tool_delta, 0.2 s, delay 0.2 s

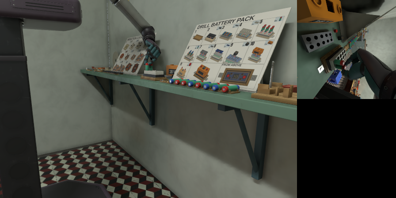R -3 22 1090, -45 76 -47, 75 3 -66, 5, tips 16 33 124, 15 61 125, 6 45 63, -10 43 56, -22 42 51. Base. Camera 907, 0 19 98, 100 0 0

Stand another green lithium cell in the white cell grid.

R501500501500500500509t500493500i500507500m500499505r500498504l501498502
